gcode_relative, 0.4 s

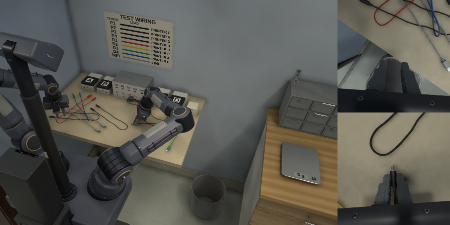R 503 -92 15, -18 39 -90, 91 42 0, 10. L 316 235 139, 18 10 -98, 50 -87 0, 24. Base. Camera -548 -595 1116, 72 21 -66, 31 -95 3

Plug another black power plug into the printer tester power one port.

T1 G91 G1 X4.0 Y5.9 Z30.7 A0.1 B0.1 C-4.0 S0.4
